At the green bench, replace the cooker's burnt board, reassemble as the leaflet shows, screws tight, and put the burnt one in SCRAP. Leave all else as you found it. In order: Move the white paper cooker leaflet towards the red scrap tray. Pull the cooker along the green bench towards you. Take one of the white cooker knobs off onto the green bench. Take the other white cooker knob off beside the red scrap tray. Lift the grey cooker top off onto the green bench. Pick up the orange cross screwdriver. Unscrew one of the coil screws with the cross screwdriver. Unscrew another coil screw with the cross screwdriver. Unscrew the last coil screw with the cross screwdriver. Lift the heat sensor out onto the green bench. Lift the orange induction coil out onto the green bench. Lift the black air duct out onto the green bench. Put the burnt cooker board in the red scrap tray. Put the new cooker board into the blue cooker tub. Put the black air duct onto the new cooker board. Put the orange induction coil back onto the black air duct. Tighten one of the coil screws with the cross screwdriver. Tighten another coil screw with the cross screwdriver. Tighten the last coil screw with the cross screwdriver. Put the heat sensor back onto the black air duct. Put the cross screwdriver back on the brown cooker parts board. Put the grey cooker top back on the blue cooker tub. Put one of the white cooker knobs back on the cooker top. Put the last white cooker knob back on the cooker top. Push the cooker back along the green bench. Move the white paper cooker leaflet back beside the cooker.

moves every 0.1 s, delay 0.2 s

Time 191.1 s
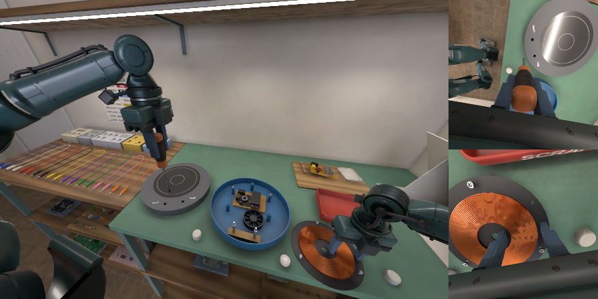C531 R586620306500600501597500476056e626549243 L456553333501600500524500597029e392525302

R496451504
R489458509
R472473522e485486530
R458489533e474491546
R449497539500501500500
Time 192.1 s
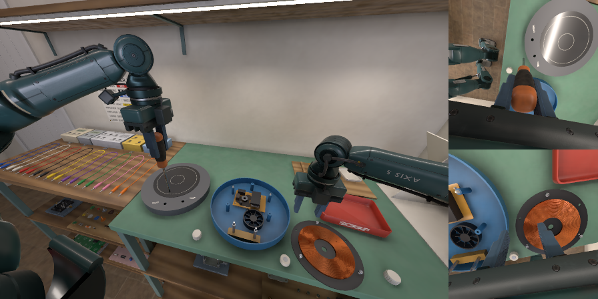C531 R556599328500600500597500475048e602541273 L456553333500600500524500597029e392525302

R448501540501501500500
R452501537
R469501523
R488501509
hold
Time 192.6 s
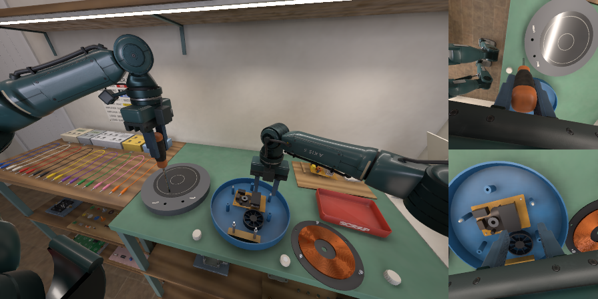C531 R532599346500600500596500474048e577543286 L456553333500600500524500597029e392525302

hold
hold
hold
R501518501
R500535501
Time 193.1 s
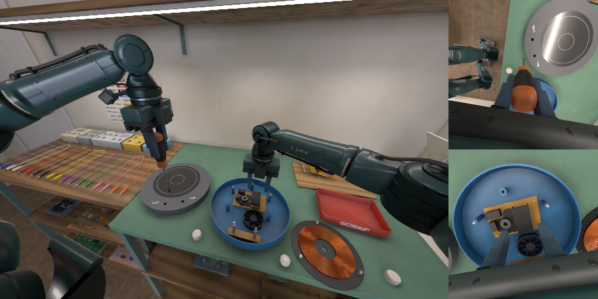C531 R528599348500600501597500474048e573543287 L456553333501600500524500597029e392525302

R500535501
R500522501
R500511500
R499504500500500501460
R500500500500500501460
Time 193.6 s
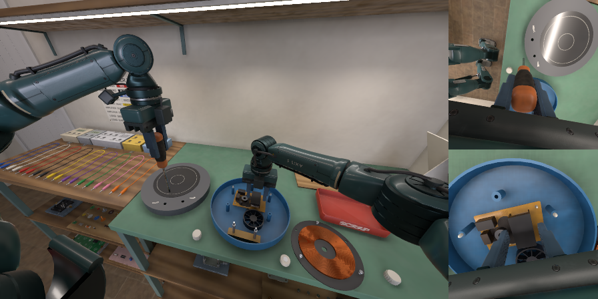C531 R529612349500600501596500474048e572550287 L456553333501600500524500597029e392525302

R500499500500500500460
R500499500500500500465
hold
hold
R500499500
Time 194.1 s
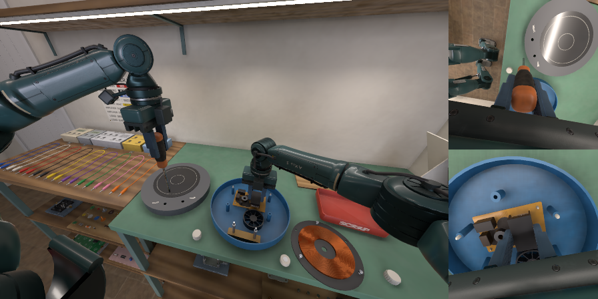C531 R529613349500600501597501474034e572550287 L456553333501600500524500597029e392525302

R500492500
R500484500
R500479500
R500480500
R500488500
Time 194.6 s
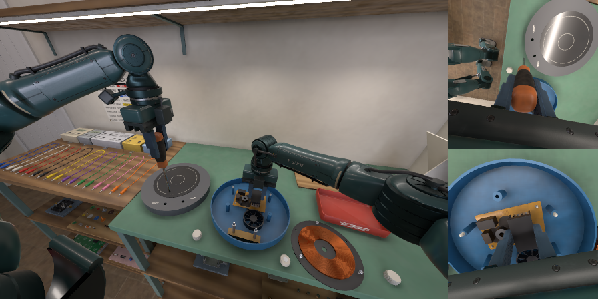C531 R528608349500600501597501474034e572547287 L456553333501600500524500597029e392525302

R500495500
hold
hold
R502489500
R508480500
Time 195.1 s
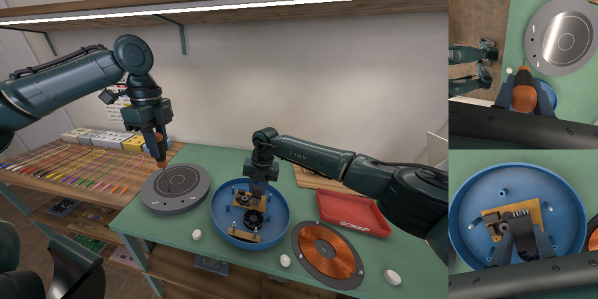C531 R528604349499600501597501474034e573545287 L456553333501600500524500597029e392525302

R530482500
R553492500500499500500
R566498500
R568501499500498500500
R564507499
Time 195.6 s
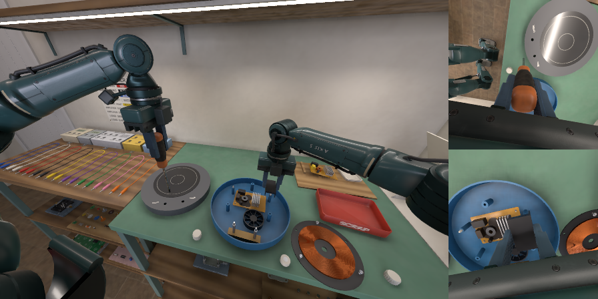C531 R547597349499600501597501475034e585542283 L456553333501600500524500597029e392525302

R559516499499499499500
R538535499
R517550499
R503544499
R500526500501500500500
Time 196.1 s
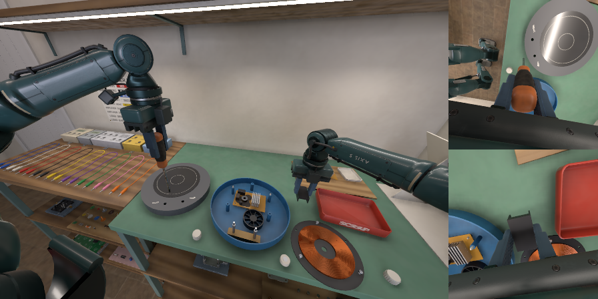C531 R571608349500600500597500476034e596546278 L456553333501600500524500597029e392525302

R499510500
R499503500500500500514
hold
hold
hold
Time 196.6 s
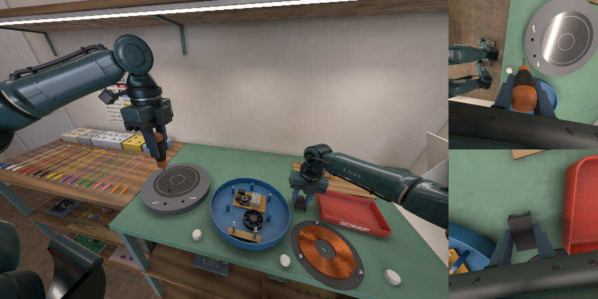C531 R571617349500600501597500476043e595552278 L456553333501600500524500597029e392525302

hold
R500500500
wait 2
R500485500
R500470500
R499462501
R498465500500500500495
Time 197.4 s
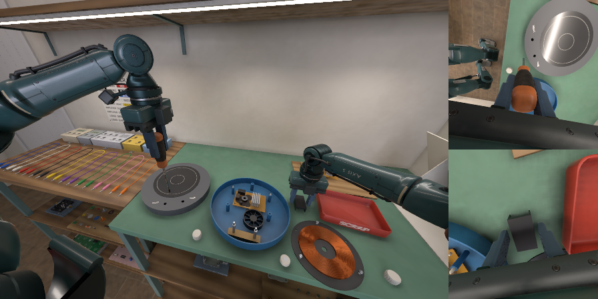C531 R571614349500600501597500476048e596549278 L456553333501600500524500597029e392525302

R493474500
R484483500
R465492500500500500500
R448496501500501500500
R439499501500501500500
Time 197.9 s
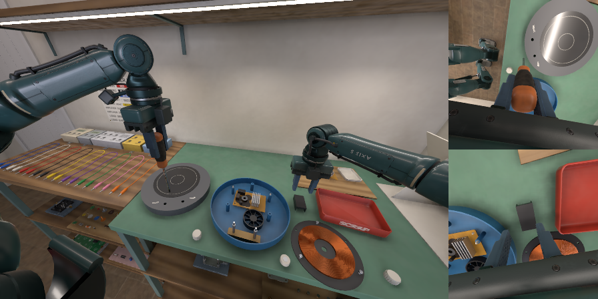C531 R566600349500600501597500476043e593543279 L456553333501600500524500597029e392525302

R437500500500501500500
R438500500500502500500
R443500500
R464500500
R487500500
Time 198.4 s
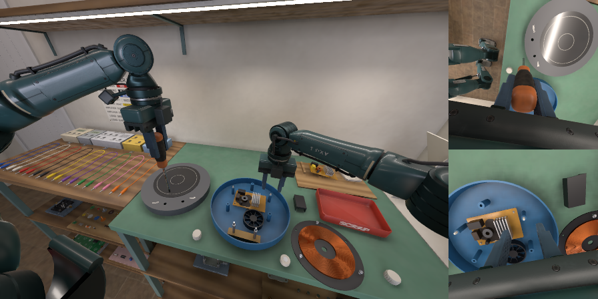C531 R538599349500600501597500474043e579543285 L456553333500600500524500597029e392525302

hold
hold
R500519500
R500536500
R500536500
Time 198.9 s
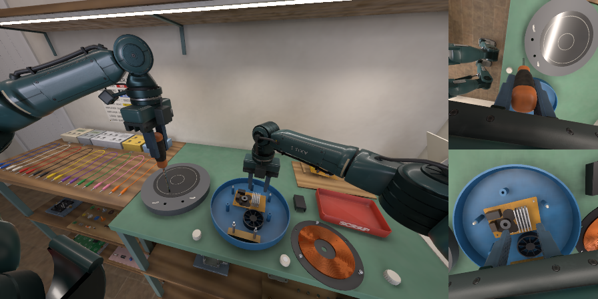C531 R528599349500600501596500474043e573543287 L456553333501600500524500597029e392525302

R500522500
R500510500
R500504500500500500460
R500500500500500500460
R500500499500500500460
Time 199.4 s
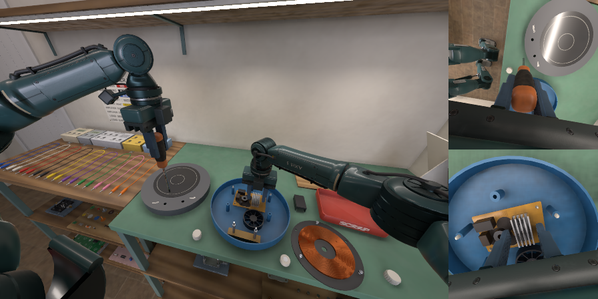C531 R529613349500600501596500474043e572550287 L456553333501600500524500597029e392525302

R500500500500500500467
hold
hold
hold
hold
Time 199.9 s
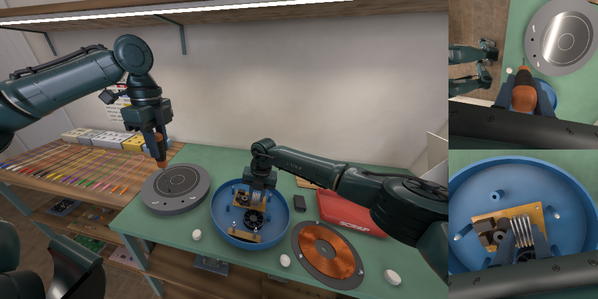C531 R529613349500600501596500474027e572550287 L456553333501600500524500597029e392525302

R500497500
R500481500
R500463501
R501453501
R501456500
R500472500
R500490500
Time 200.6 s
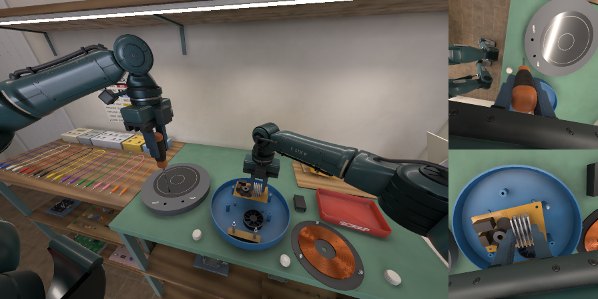C531 R529596349500600501597500474027e573542287 L456553333501600500524500597029e392525302

hold
hold
R528500496501501500500
R556500491501502500500
R571500489500503501500e555496477
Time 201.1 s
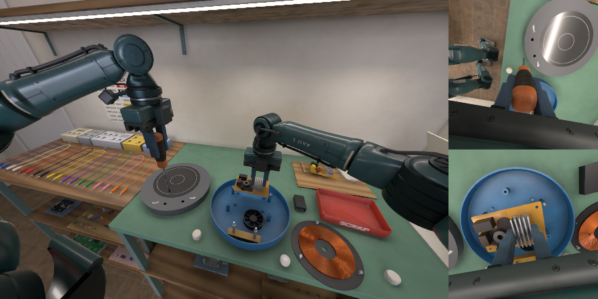C531 R532593348501600501596500474027e576540286 L456553333501600500524500597029e393525302

R569501489
R568500489499502500500
R568500489
R569501489500502500500
R569501489500502499500
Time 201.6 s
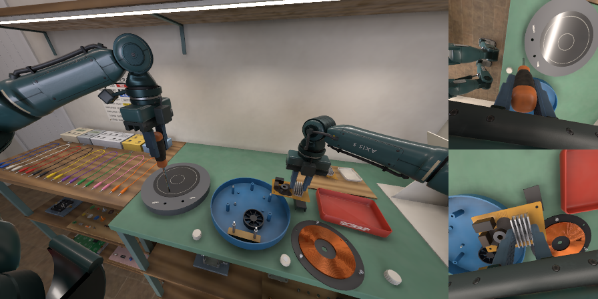C531 R568593343499600501595501470027e601539274 L456553333501600500524500597029e392525302

R569501489500503499500
R568502489
R564509489500502500500
R558520490500502500500
R537540494
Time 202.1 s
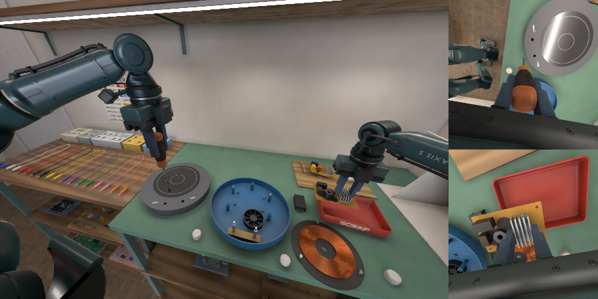C531 R601594338500600501594501467027e612540264 L456553333501600500524500597029e392525302

R514553498
R501546499
R499526500
R499509500
R499503500500500500519
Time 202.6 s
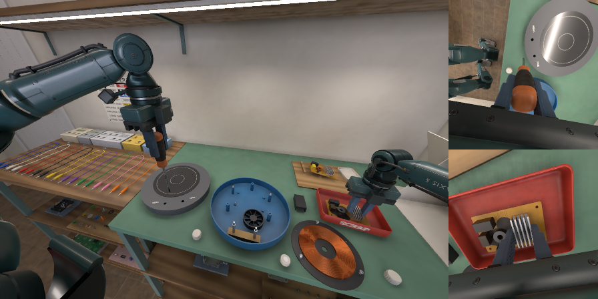C531 R614615336500600501594500465027e615550261 L456553333501600500524500597029e392525302

hold
hold
hold
hold
hold
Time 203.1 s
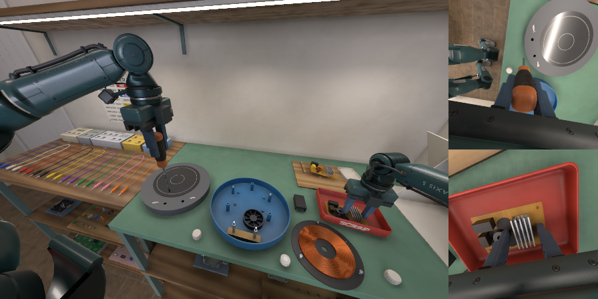C531 R614616336500600501594500465046e615551261 L456553333501600500524500597029e392525302

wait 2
R500479500500500500497
R501457501
R501445501
R500451500
R500469500
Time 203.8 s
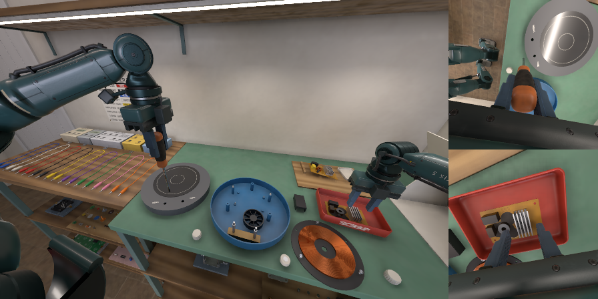C531 R614602336500600501594500465043e616545260 L456553333501600500524500597029e393525303

R500489500
hold
hold
B500499504
B500496516
B500492532
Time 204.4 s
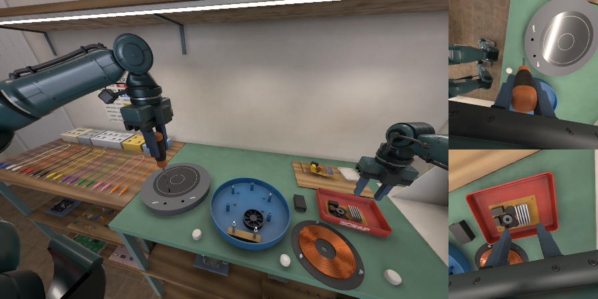C531 R614594336500600501594500465043e615541260 L456553333501600500524500597029e392525302

B500488549
B500485561
B499483568
B499482570
B500483568
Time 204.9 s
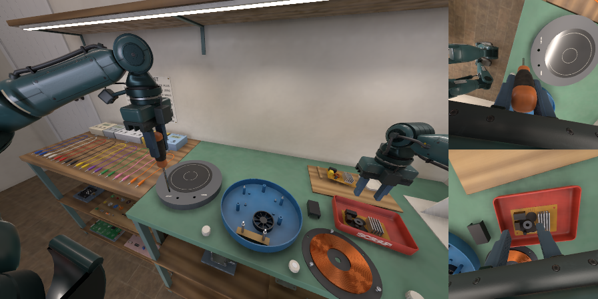C531 R614594336500600501594500465043e615541263 L456553333501600500524500597029e391525299

B500485560
B500488548
B500492534
B500496516
B499498510
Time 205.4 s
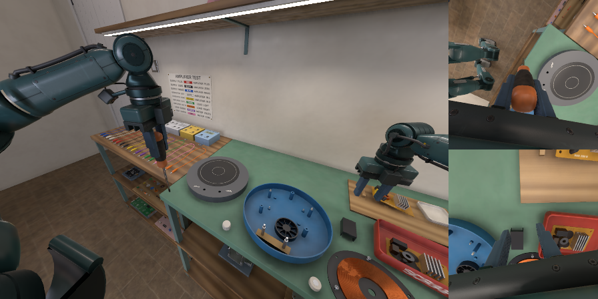C531 R614594336500600501594500465043e615541261 L456553333501600500524500597029e392525301

B498496519
B497492537
B495488552
B494485563
B493483569
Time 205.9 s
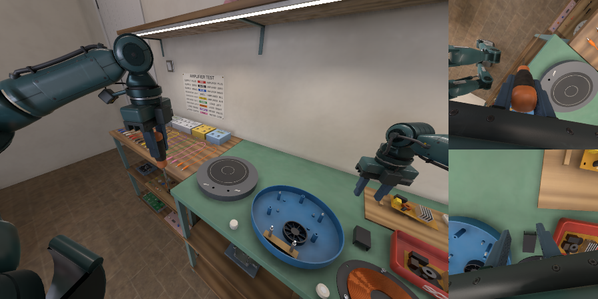C531 R614594336500600501594500465043e615541262 L456553333501600500524500597029e391525299

B494483571
B494484567
B495487558
B496489547
B497493532
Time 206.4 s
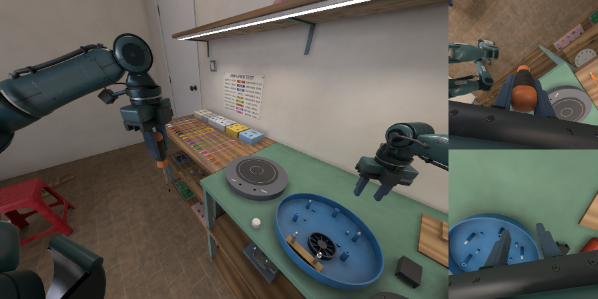C531 R614594336500600501594500465043e615541262 L456553333501600500524500597029e391525300

B498497514
hold
hold
hold
hold
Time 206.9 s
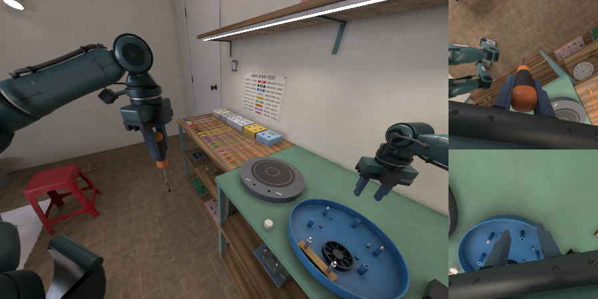C531 R614594336500600501594500465043e615541260 L456553333501600500524500597029e392525302

hold
R522500484502506498500
R544500468504511496500
R556499459505514496500
R554499460506514496500
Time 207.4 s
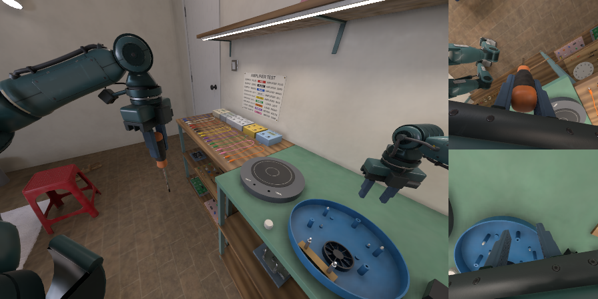C531 R623594330503600504591499458043e621541252 L456553333501600500524500597029e393525302

R553499460505514495500
R553500460505513495500
R553500460505513496500
R553500461505514496500
R553499461505514495500 L500500500
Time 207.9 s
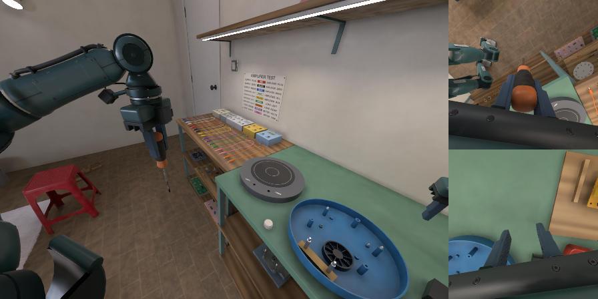C531 R651594309512599512577498437043e631542229 L456553333501600500524500597029e392525302

R554499460505514495500
R554499460505514495500
R554499460505514495500
R553499460505513495500
R550501462504512496500e499499485
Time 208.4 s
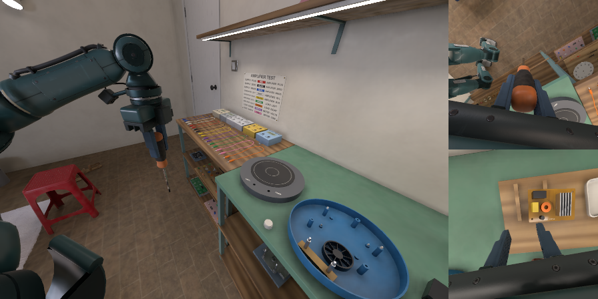C531 R679594289524596517559499419043e632544212 L456553333501600500524500597029e392525302

R534505475503509497500e499499492
R514508490e499501497
R502507498e499502499
hold
hold
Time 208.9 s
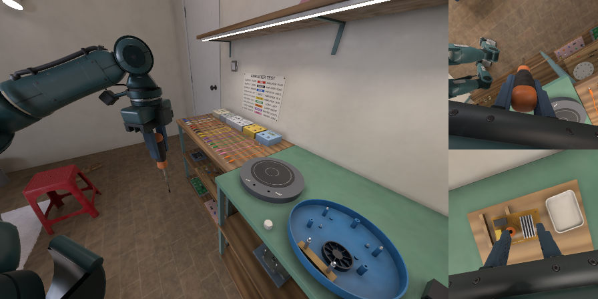C531 R694596278530594518548501412043e632544208 L456553333501600500524500597029e392525302

hold
R500501500508500505500
R501504498515500509500
R502515496512500507500
R500527498505500503500
R499534500
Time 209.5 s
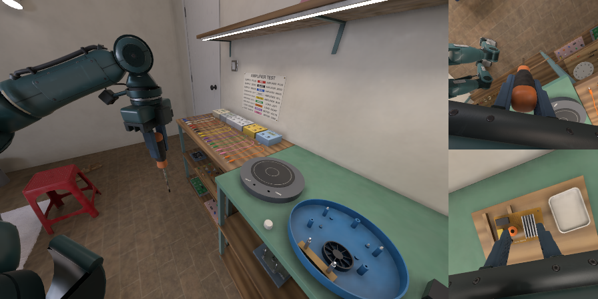C531 R694597277524593527548513413043e632545205 L456553333501600500524500597029e392525302

R500532500
R500523500
R500514500
hold
R500501500500500500460
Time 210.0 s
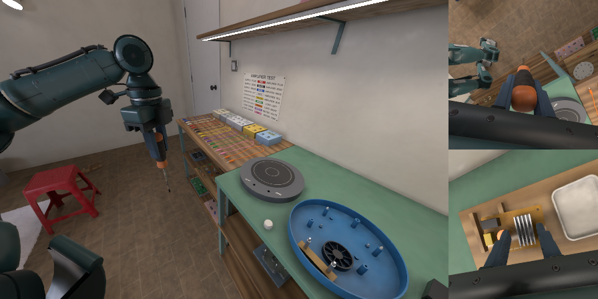C531 R694612277522593531547518414043e632548206 L456553333501600500524500597029e392525302

R500500500500500500460
R500500500500500500460
R499500500500500500467
hold
hold
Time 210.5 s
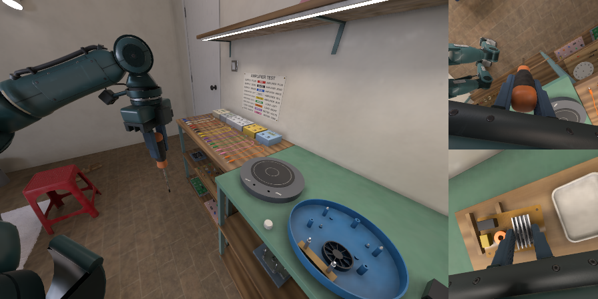C531 R694613277522593531547518414028e632548206 L456553333501600500524500597029e392525302

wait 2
R500497500
R501481500
R501464500
R501454500
R500457501
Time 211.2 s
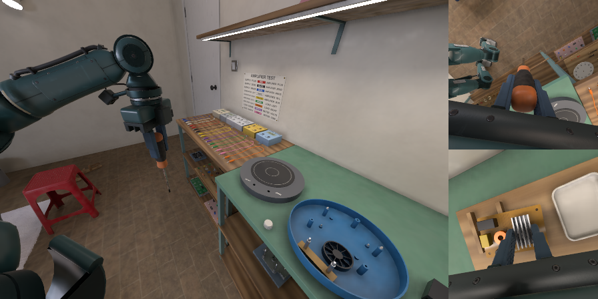C531 R694610277522593531547518414027e632548205 L456553333500600500524500597029e392525302

R500473501
R500490500
R500499500
hold
R496500502500499500500
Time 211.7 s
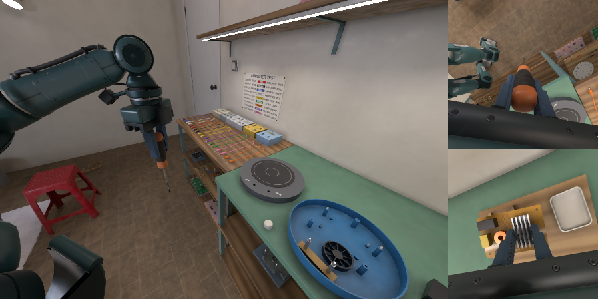C531 R694594277521593531547518414027e632545204 L456553333501600500524500597029e392525302

R475500511500496499500
R453500521499494499500
R441500526499492499500
R439500527499491499500
R439501527499491499500
